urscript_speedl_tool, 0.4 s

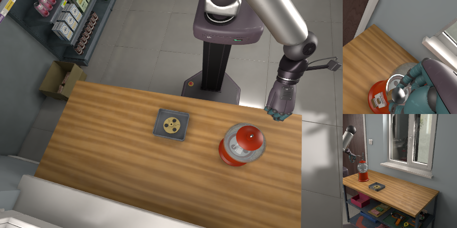R 284 647 228, 0 100 0, -18 0 -98, 12, tips 15 28 124, 15 66 125, 7 45 62, -10 43 56, -22 41 51. Base. Camera 939, -13 93 35, 99 14 0

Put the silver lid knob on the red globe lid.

speedl(in_tool([-0.132, 0.154, -0.102, 0.01, 0.00, -0.28]), a=5)
rq_move(255)
set_thumb([0.000, 0.000, 0.000])
set_index([0.000, 0.000, 0.000])
set_middle([0.000, 0.000, 0.000])
set_ring([0.000, 0.000, 0.000])
set_little([0.000, 0.000, 0.000])
set_base([0.000, 0.000, 0.000])
